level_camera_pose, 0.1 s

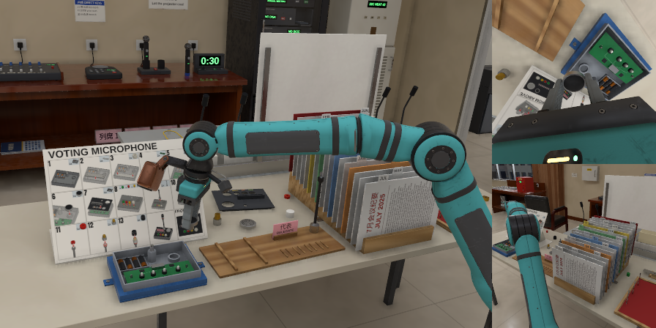R -106 611 1134, -11 99 4, -27 1 -96, 40. Base. Camera 737, 2 37 93, 100 -7 0
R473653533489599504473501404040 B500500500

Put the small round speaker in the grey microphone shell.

R465664530489599503472500404034
